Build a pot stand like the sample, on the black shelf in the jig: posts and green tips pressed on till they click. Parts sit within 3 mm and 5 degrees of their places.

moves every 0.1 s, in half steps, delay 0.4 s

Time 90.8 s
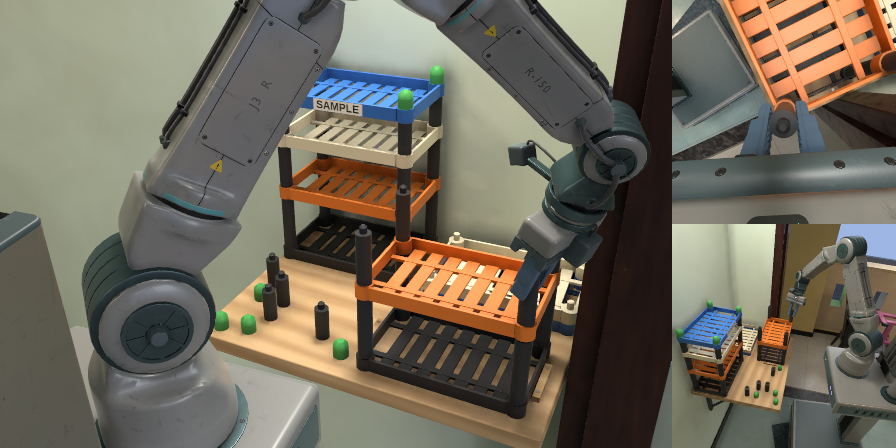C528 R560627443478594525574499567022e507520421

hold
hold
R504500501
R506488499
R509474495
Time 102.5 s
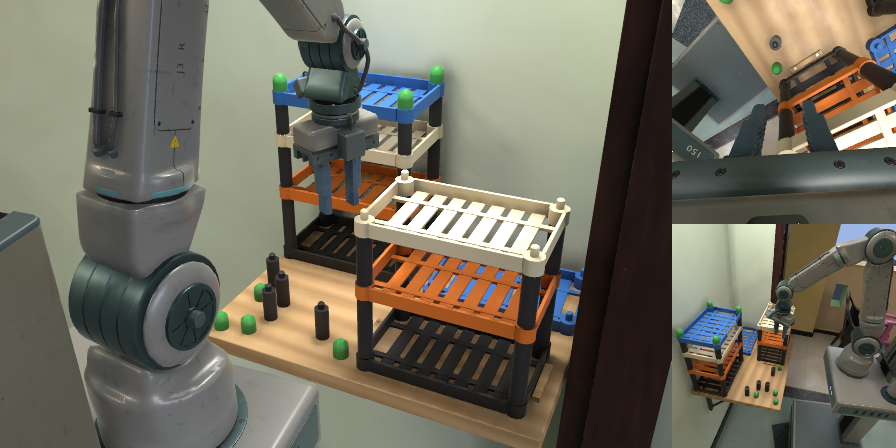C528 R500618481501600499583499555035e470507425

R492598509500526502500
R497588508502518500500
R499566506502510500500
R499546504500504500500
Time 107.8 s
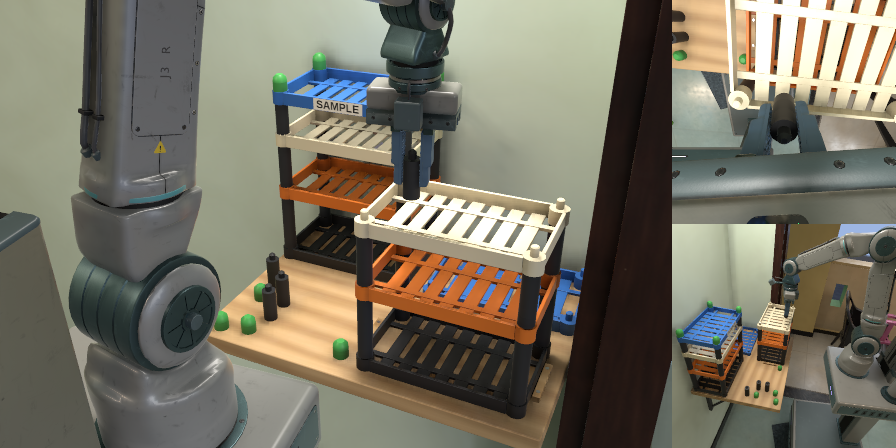C528 R528599464500600501595500469022e471505418

R577510450
R559512463498502498500
R538512476
R518508489
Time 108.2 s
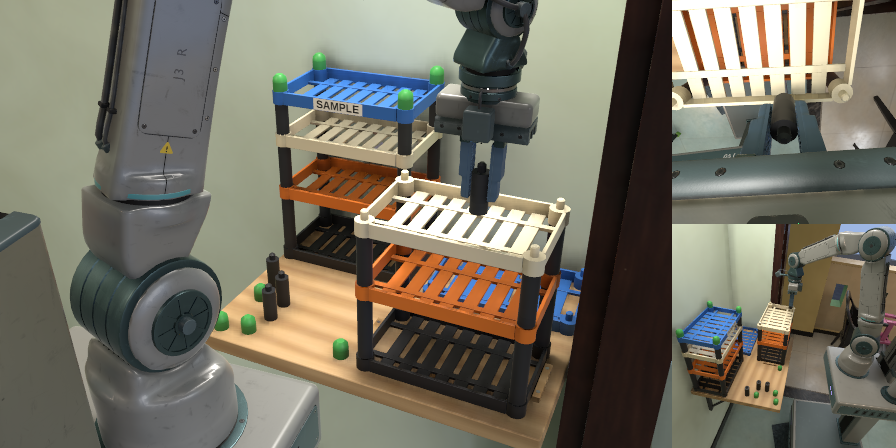C528 R548599451499600500590501456022e479507421

R507504497
hold
hold
R504512503
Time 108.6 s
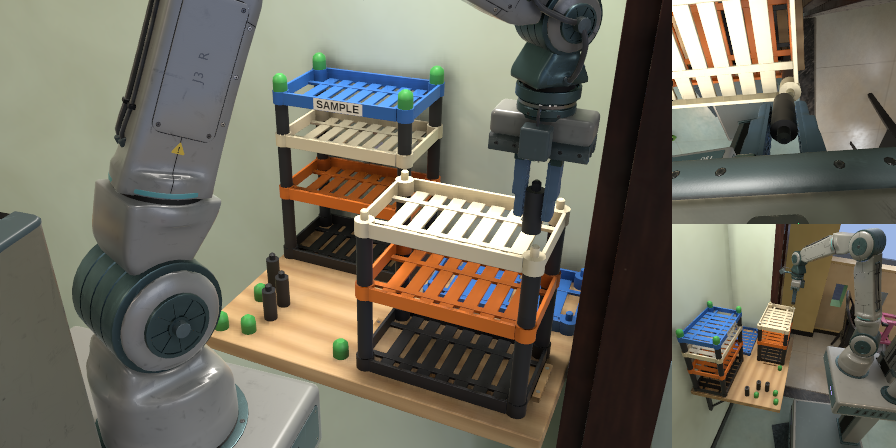C528 R560601442500600500589500454022e486510423

R504520503
R504526503
R504526501
R502526500
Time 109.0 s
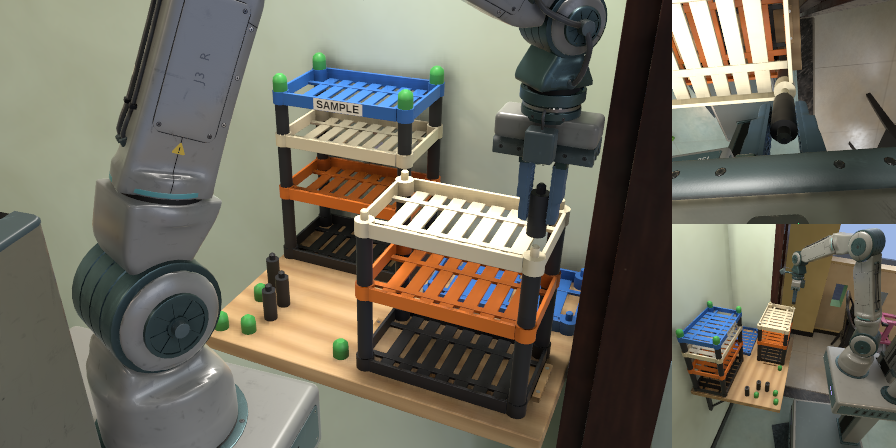C528 R561601442500600500589500454022e486510423

R502524502
R502524502
R502526502
R504528503
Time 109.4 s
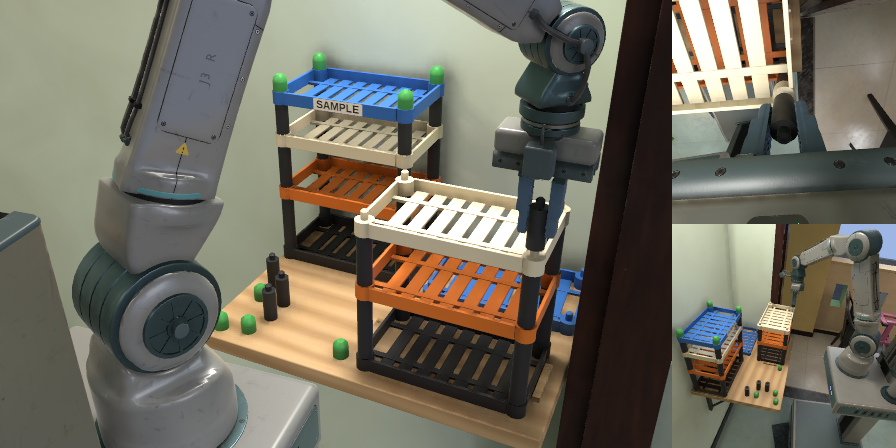C528 R561606442500600500589500454022e488511425

R504534503
hold
R502530502
R502516502
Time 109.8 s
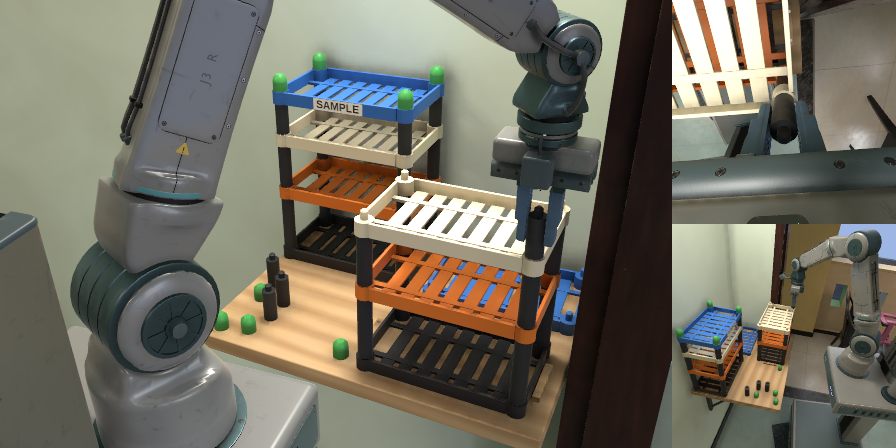C528 R561608442501600500589499454022e489511425

R502500502
R502496502
hold
hold
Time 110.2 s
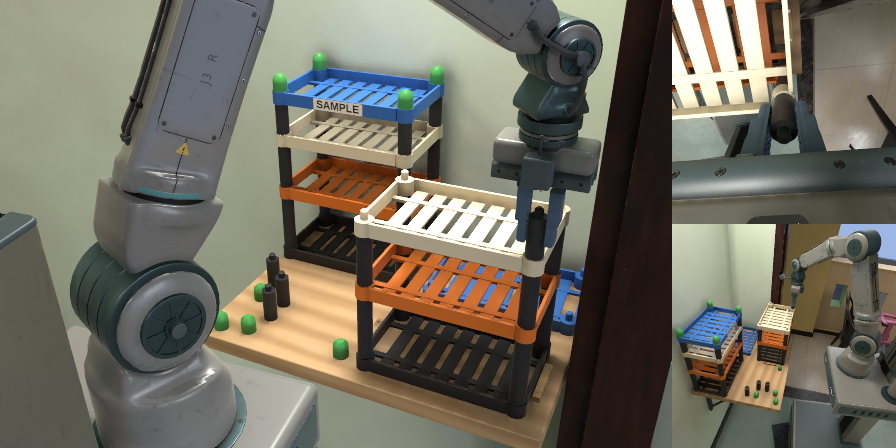C528 R561609442501600500589499454022e489512425

hold
R502504500
R502506500502500500513
R502506500
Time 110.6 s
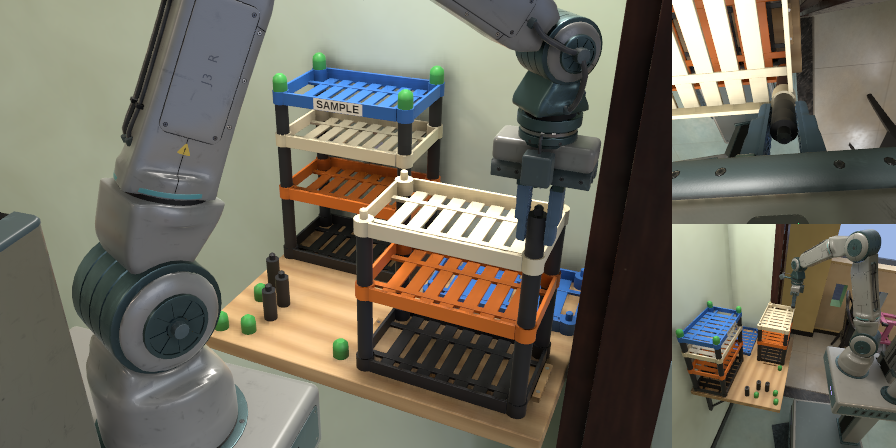C528 R561608442501600499589499454022e489511425

hold
hold
R504500503
R504488503
R502472502
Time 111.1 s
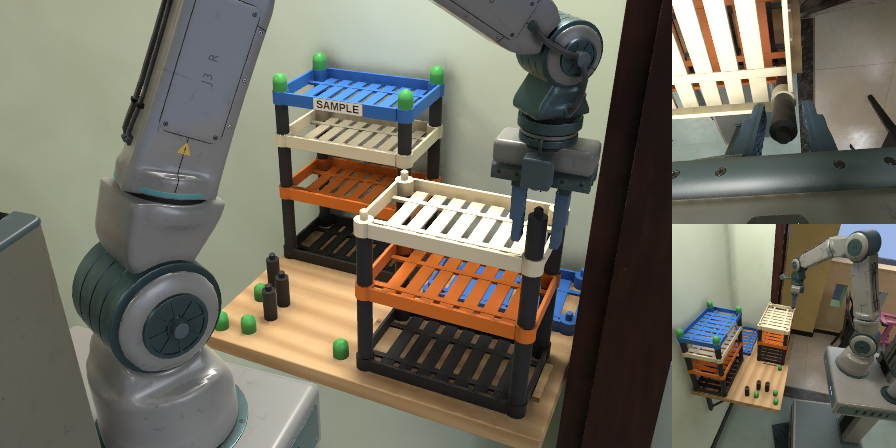C528 R561609441501600500589500454035e489511425

R500452502
R497440504
R488444514
R471456528
R450474545
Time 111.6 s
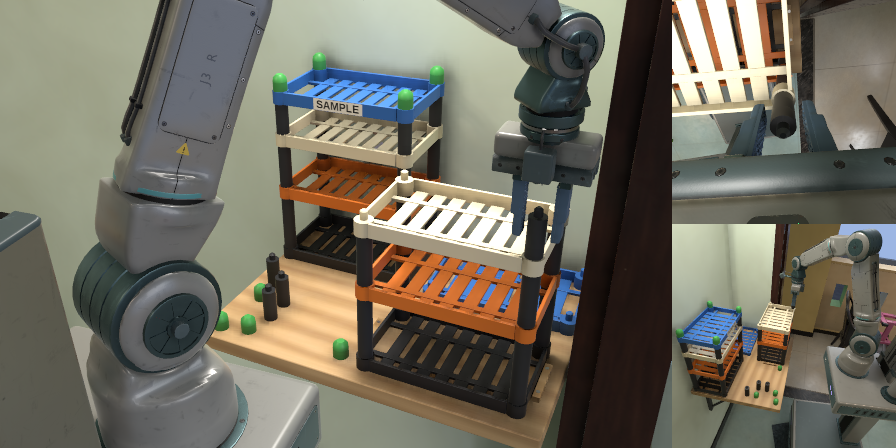C528 R561604441500600500589500454035e487510423

R432492558
R423508565500502500500
R419520566500504500500
R417528566500506502500
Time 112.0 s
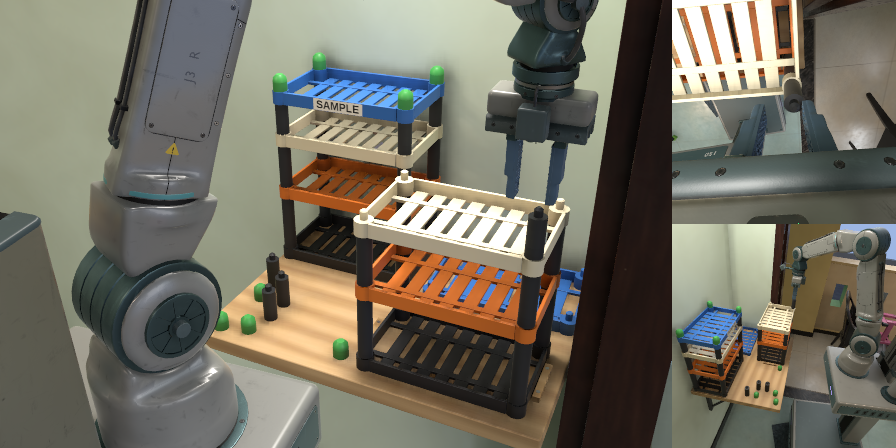C528 R557594444501600500589500454035e482508421

R417534566500506502500
R419538564500506500500
R419540562
R421544560500504500500
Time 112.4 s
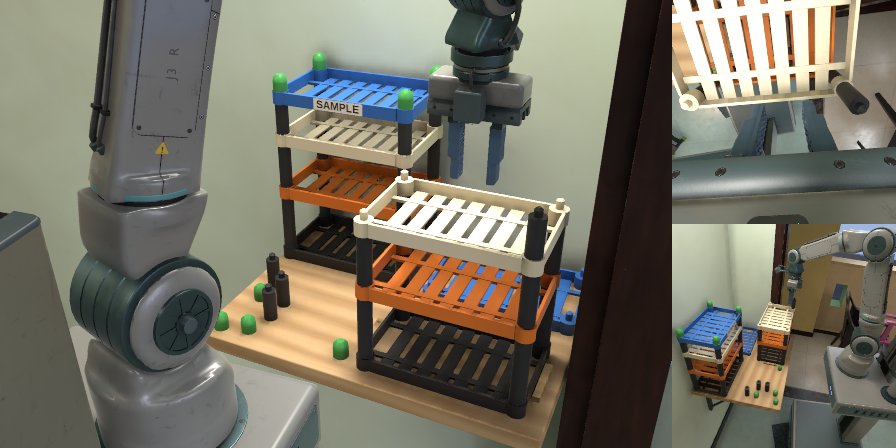C528 R539595458501600500588499452035e473506419

R422546558500506500500
R422550558
R420552556502504500500
R422554554502504502500
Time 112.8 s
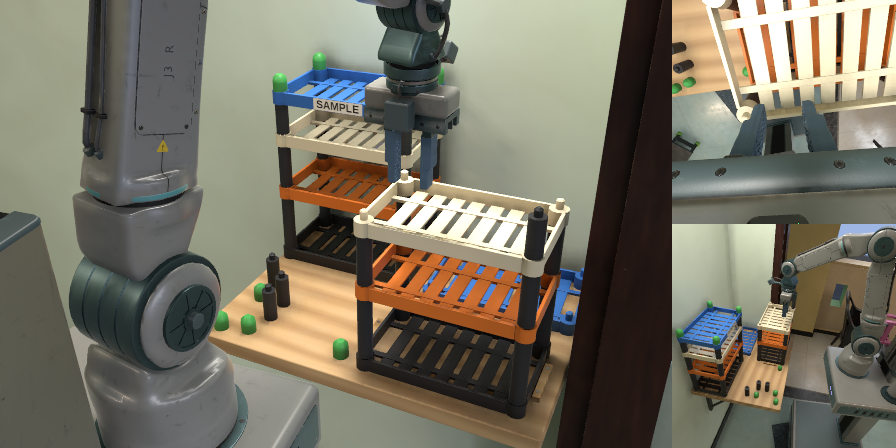C528 R523602469501600500586499449035e470506420

R423558552500506502500
R425562551
R425566549500504500500
R428570545500506502500
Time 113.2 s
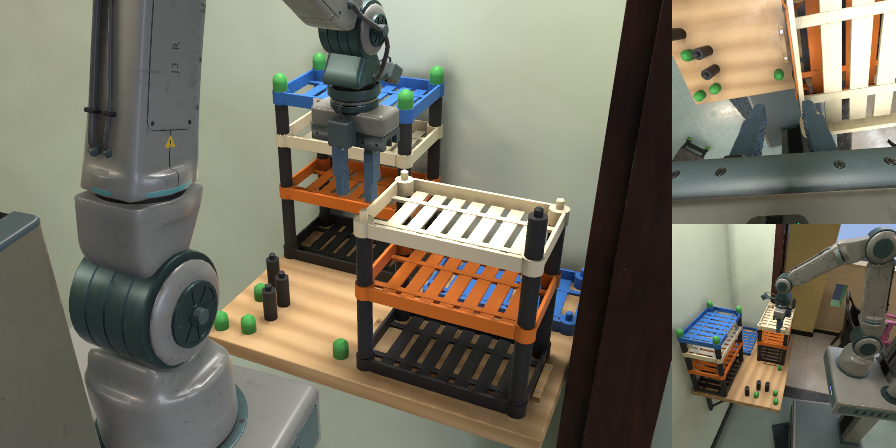C528 R506612481501600501584499446035e469507426

R432576544500506502500
R439584539500504500500e473510530
R446588534500504500500
R460588524
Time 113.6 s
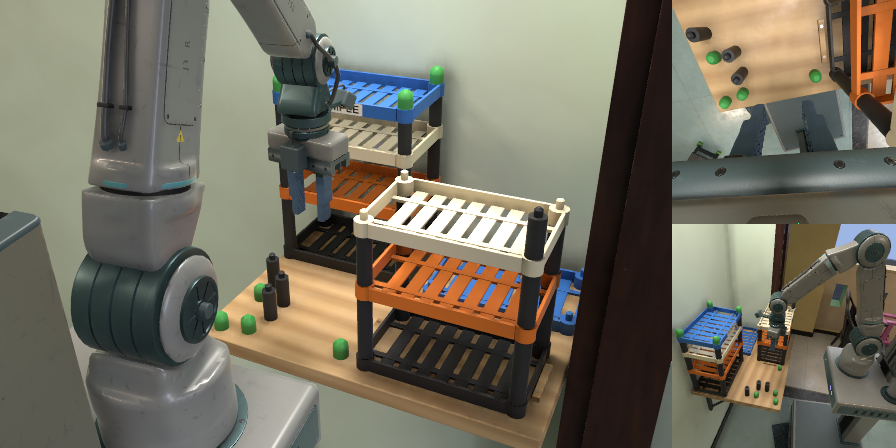C528 R487627492501600500582500443035e468511440

R477582519
R488564510502502500500
R495544505
R500524502
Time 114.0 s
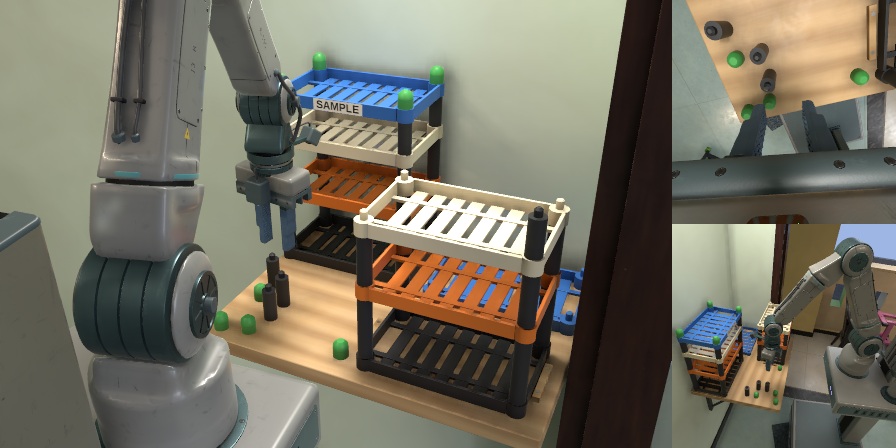C528 R475642499500600500580499440035e466517452

hold
hold
hold
R499518504
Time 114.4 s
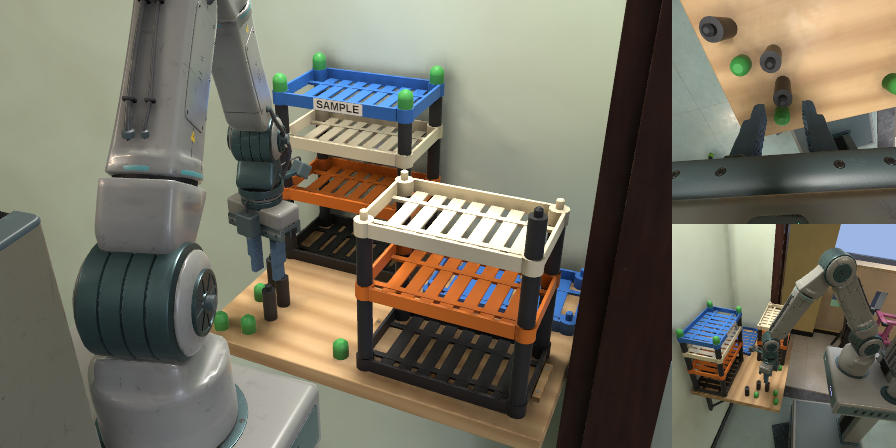C528 R472656501500600500579500439035e466524462

R499536504
R499552504
R499560504
R499554504
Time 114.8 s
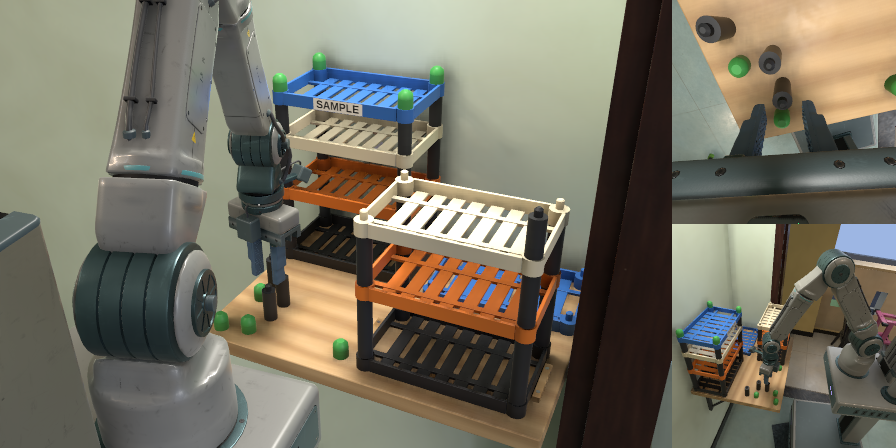C528 R472657501500600501579500439035e466525463

R499542504
R502526502
R502512502
hold
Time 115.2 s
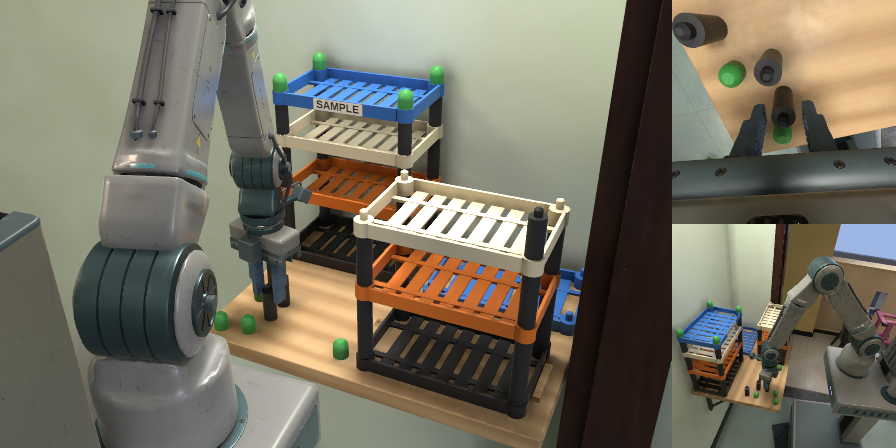C528 R471667501500600500579500439035e467531469

R502504502500498500465
hold
hold
R499502504
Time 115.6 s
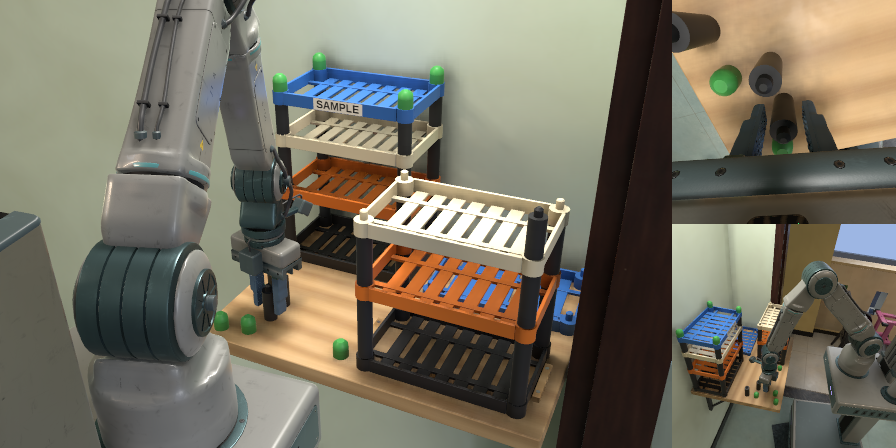C528 R471671501500600501579500439035e468535473

R499500504
R501490504
R504474503
R509454495
